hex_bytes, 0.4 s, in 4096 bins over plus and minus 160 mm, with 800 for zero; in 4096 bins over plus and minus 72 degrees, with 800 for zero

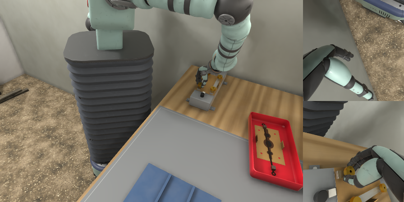R 248 528 769, 0 100 -1, -27 0 96, 18, tips 12 25 104, 21 54 105, 5 55 104. L -321 866 1252, -72 67 18, -69 -71 -13, 81, tips 13 10 103, 18 -89 104, 3 -89 105. Base. Camera 1366, 2 64 77, 100 -3 0

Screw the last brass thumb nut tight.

7FB8067FF800802D78F9481C8BF7A37F27A47E27FA79B7D9805803802800800800000800800800800800800800800800800800800
